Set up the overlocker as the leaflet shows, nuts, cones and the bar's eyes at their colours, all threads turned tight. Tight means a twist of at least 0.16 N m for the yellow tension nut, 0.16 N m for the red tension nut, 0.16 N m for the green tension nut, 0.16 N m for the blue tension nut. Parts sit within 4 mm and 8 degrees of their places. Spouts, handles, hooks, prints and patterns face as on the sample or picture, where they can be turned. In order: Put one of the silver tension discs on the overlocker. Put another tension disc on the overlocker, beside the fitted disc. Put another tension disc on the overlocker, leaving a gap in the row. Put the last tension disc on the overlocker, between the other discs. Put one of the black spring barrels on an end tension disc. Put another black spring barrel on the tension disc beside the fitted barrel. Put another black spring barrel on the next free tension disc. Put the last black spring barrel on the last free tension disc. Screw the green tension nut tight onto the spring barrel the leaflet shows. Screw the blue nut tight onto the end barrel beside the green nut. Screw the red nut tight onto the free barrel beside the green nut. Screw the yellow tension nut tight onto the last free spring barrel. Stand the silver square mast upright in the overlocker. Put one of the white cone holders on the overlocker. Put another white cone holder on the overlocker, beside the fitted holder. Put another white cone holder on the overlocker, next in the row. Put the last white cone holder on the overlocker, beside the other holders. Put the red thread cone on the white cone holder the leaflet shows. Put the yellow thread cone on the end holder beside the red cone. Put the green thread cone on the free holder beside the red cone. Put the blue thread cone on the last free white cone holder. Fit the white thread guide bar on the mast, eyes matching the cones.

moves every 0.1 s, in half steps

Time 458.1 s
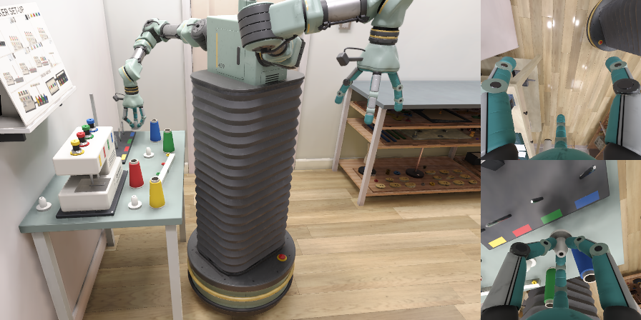C528 R381651625500600500575500566016t500484646i514508647m486507646e401554680 L580566448500600500432500574142t500582647i571459647m429459647e513523453

R419452561500550500500
R425458558500546500500
R432468553500540500500
R444482546500534502500
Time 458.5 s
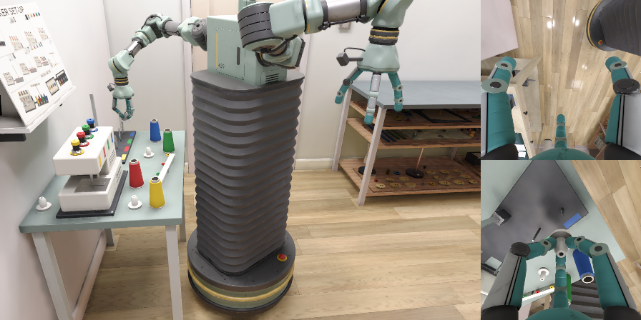C528 R368645634500600500590500544016t500484646i514508647m486507646e404549683 L580566448500600500432500574142t500582647i571459647m429459647e513523453

R452496537500528502500
R467508527500520502500i487490492m513494493
R480516517500512502500
R493514509500506500500
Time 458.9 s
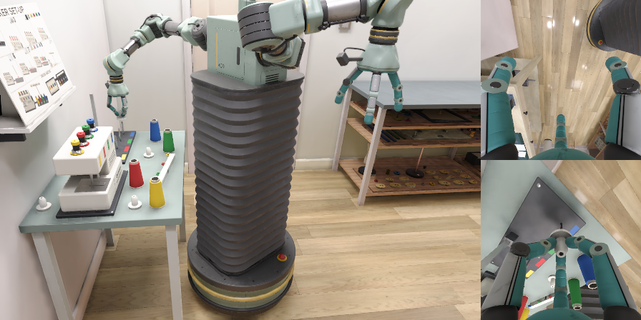C528 R361645639500600500595500531016t500484646i515508647m487508646e404550682 L580566448500600500432500574142t500582647i571459647m429459647e513523453

hold
hold
hold
R502496500
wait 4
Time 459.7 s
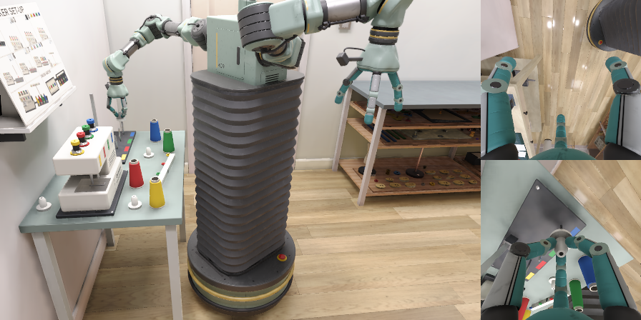C528 R360646640500600500595500530016t500484646i515508647m487508646e403550682 L580566448500600500432500574142t500582647i571459647m429459647e513523453

R502500500
R504504499
R504508499m512493493
R504512499
R504512499
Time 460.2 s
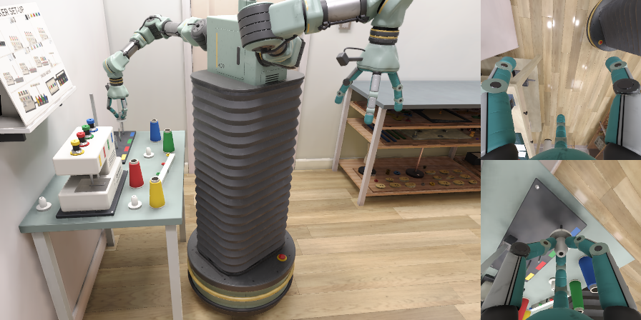C528 R361648639500600500595500530016t500484646i515508647m487508646e403551681 L580566448500600500432500574142t500582647i571459647m429459647e513523453

R504514501
R502512502
R502512502
R502510500
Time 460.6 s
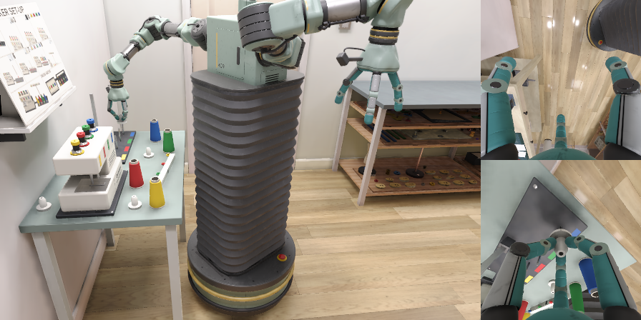C528 R361650639500600500595500530016t500484646i515508647m487508646e402552681 L580566448500600500432500574142t500582647i571459647m429459647e513523453

R502506500i486492492m511493494
R502502500
hold
hold
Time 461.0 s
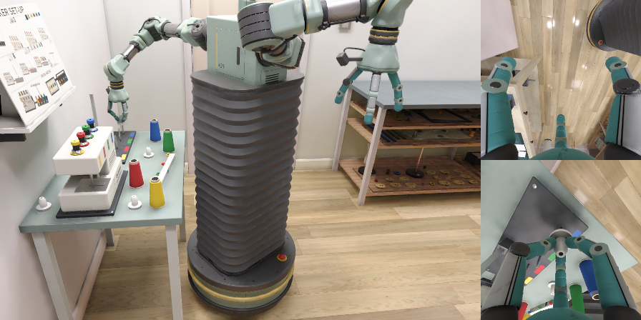C528 R361652639500600500595500530016t500484646i514508646m487507646e402553681 L580566448500600500432500574142t500582647i571459647m429459647e513523453

R502510500
R502524500
R502540500
R502548500
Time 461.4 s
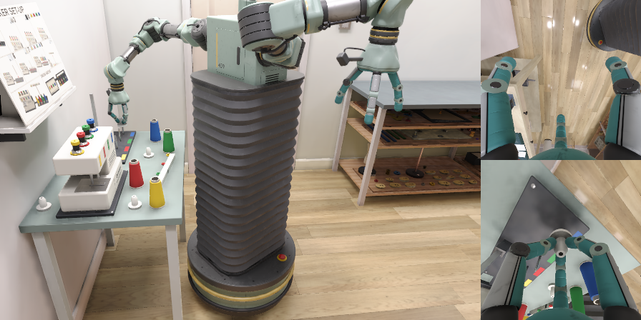C528 R361655639500600500595500530016t500484646i514508646m487507646e401554680 L580566448500600500432500574142t500582647i571459647m429459647e513523453

R502550500
R502546500
R504538499
R502526500
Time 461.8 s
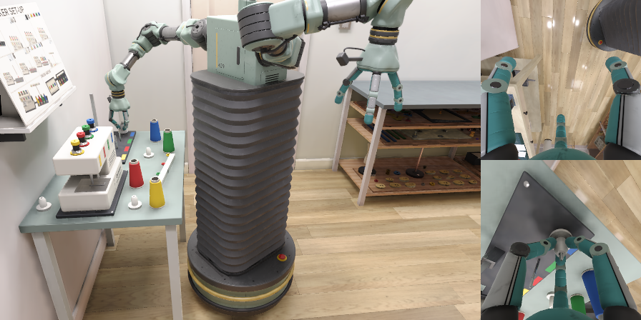C528 R361663639500600500595500530016t500484646i514508646m487507646e399559677 L580566448500600500432500574142t500582647i571459647m429459647e513523453

R502516500
R502508500
Ri487490492
hold
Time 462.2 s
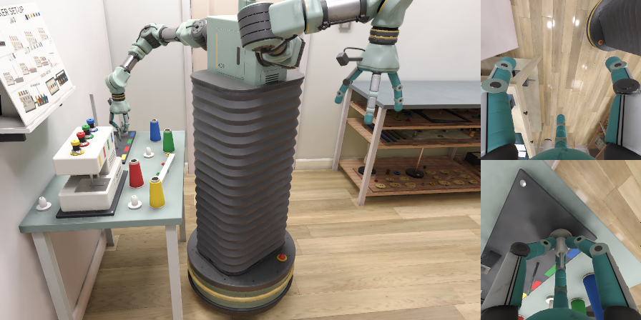C528 R361666639500600500595500530016t500484646i515508646m487507646e399560676 L580566448500600500432500574142t500582647i571459647m429459647e513523453

hold
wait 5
Rt500505498i493495497m506496498
Rt500501500i499500500m501500500
Rt500498500i501501500m499501500
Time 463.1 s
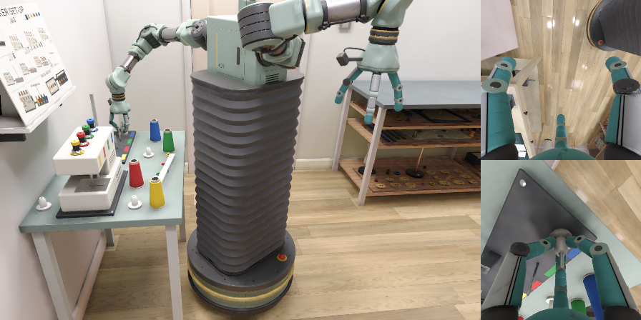C528 R361666639500600500595500530018t500483647i516508647m486508647e399560676 L580566448500600500432500574142t500582647i571459647m429459647e513523453

Rt500497500i502501500m498501500
Rt500496499i503501499m497502499
Ri503502499m496502499
Rt500498500
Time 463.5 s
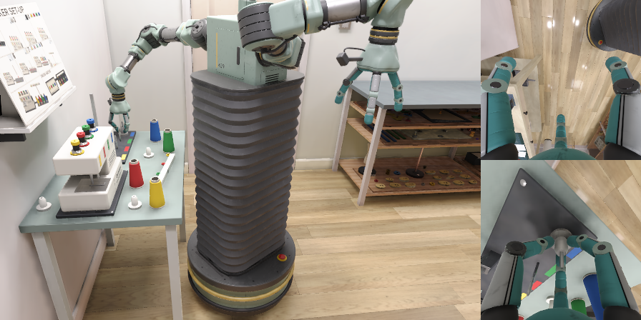C528 R361666639500600500595500530025t500479646i519510646m483510646e399560676 L580566448500600500432500574142t500582647i571459647m429459647e513523453

Rm497502500
Rt500499501m498501501
hold
Rt500499500
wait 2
R504478499t500497500i503502500m497502500
R504458499
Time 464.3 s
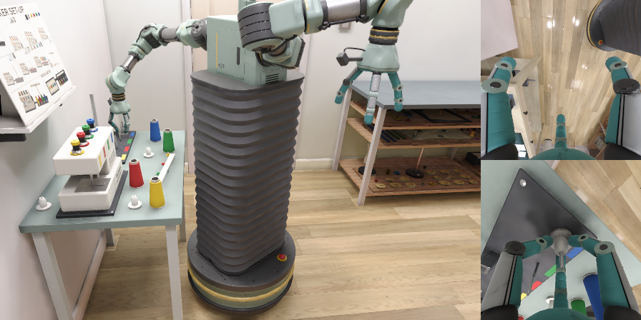C528 R361665639500600500595500530030t500477646i520511646m480511647e399560677 L580566448500600500432500574142t500582647i571459647m429459647e513523453

R502434500t500497500
R502424500
R507428495500496500500
R517440488500488500500
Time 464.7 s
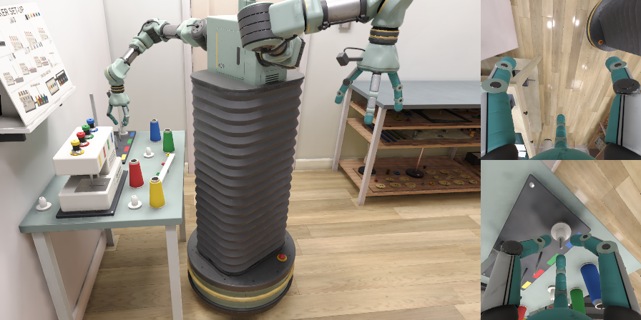C528 R361655639500600500595500531036t500474646i522513646m478513647e401554680 L580566448500600500432500574142t500582647i571459647m429459647e513523453

R538456467500474500500
R558470448500458500500
R577484425500444500500
R587496412500436500500
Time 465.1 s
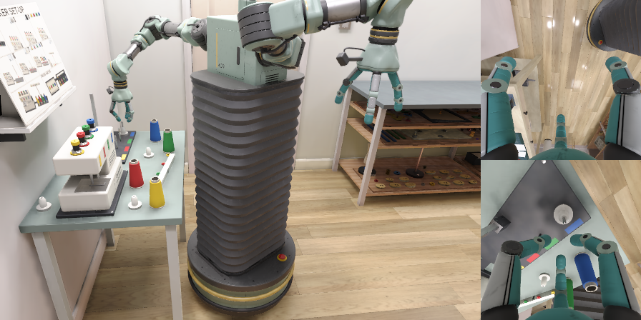C528 R368649632499600500587500549036t500474646i523513646m478513647e402552681 L580566448500600500432500574142t500582647i571459647m429459647e513523453

R592508399500432500500
R593516393500428500500
R592522387500426500500e461564447
R592524385500426498500
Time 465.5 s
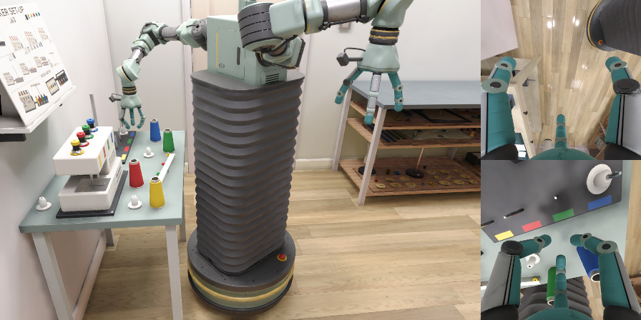C528 R383651615499600500562500579036t500474646i523513646m478513647e398560675 L580566448500600500432500574142t500582647i571459647m429459647e513523453

R592524385500426498500
R590524387500426498500
R584526400500430500500
R570526418498440500500
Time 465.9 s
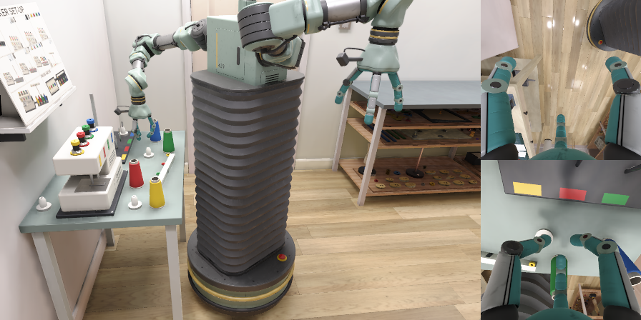C528 R398656596500600500524500597036t500474646i523513646m478513647e391573662 L580566448500600500432500574142t500582647i571459647m429459647e513523453

R549528447498458500500
R529526472500476500500
R513518490500488500500
hold
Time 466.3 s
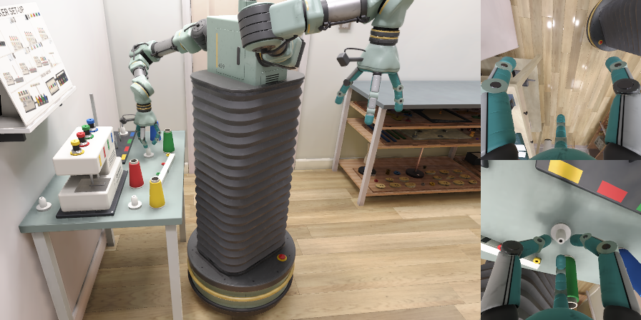C528 R404660589500600500505500600036t500474646i523513646m477513647e390580655 L580566448500600500432500574142t500582647i571459647m429459647e513523453

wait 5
R500498502
hold
hold
R501514504
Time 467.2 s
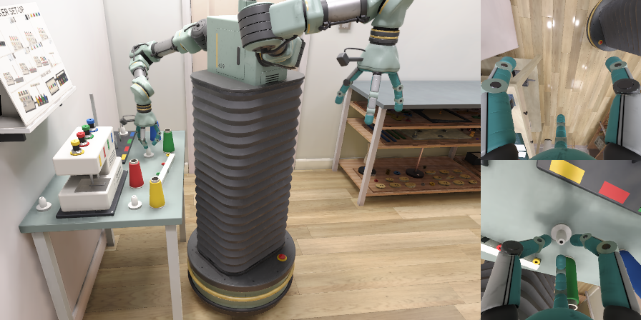C528 R404661589500600500504500600036t500474646i523513646m477513647e390580655 L580566448500600500432500574142t500582647i571459647m429459647e513523453

R501530504
R501544504
R500546502
R500532502
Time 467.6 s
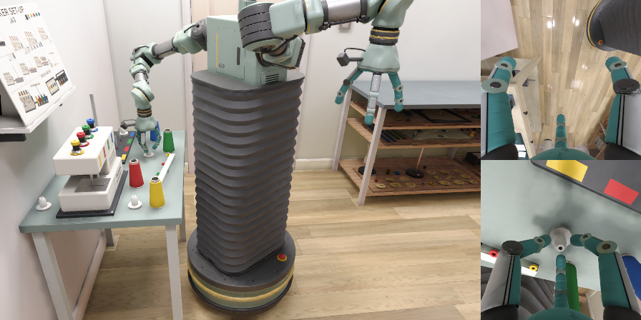C528 R404667590500600500504500600036t500474646i523513646m477513647e391583654 L580566448500600500432500574142t500582647i571459647m429459647e513523453

hold
R500504502
hold
hold
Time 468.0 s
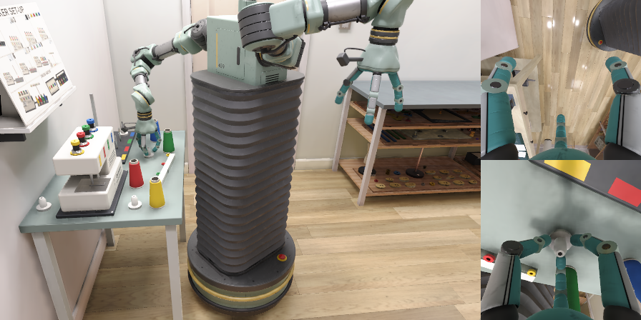C528 R404669590500600500504500600036t500474646i523513646m477513647e391584654 L580566448500600500432500574142t500582647i571459647m429459647e513523453

hold
Rt500504500i496498500m504497500
hold
Rt500504500m504497500
Rt500504500i496498500m505498500
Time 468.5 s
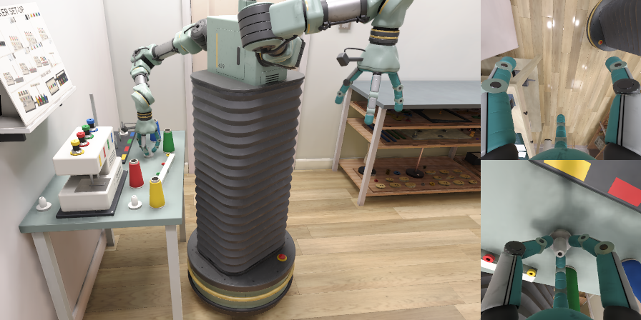C528 R404669590500600500504500600028t500478646i519511646m481511647e391584654 L580566448500600500432500574142t500582647i571459647m429459647e513523453

Rt500504500i496498500m505498500
Rt500504500m505498500
Rt500504500i496498500m505497500
Rt500505500i496498500m505497499
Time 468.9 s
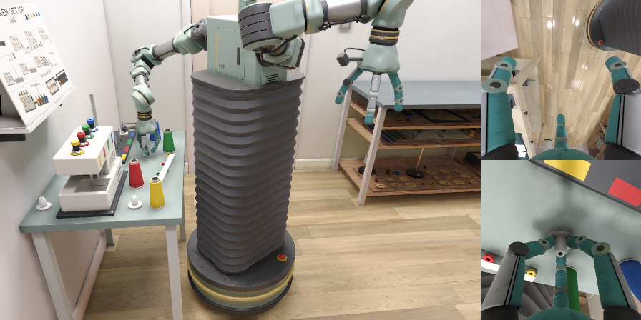C528 R404669590500600500504500600020t500481647i516509646m485509647e391584654 L580566448500600500432500574142t500582647i571459647m429459647e513523453

Rt500499500m500499499
Rt500502499i498499499m504497498
Rt500507497i493496496m509494495
Rt500511495i489494494m514492493
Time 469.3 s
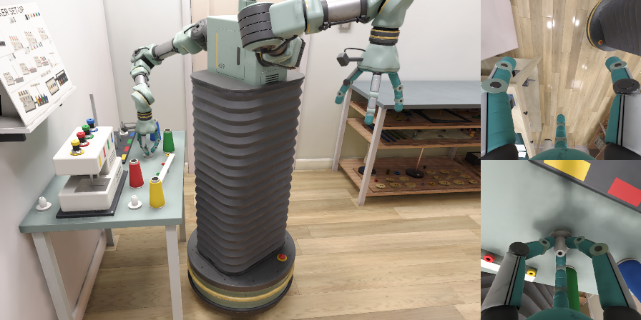C528 R404669590500600500504500600018t500482647i514508646m486508647e391584654 L580566448500600500432500574142t500582647i571459647m429459647e513523453

Rt500509496i492495495m511494494
hold
Rt500507497m510493495
Rm509493495
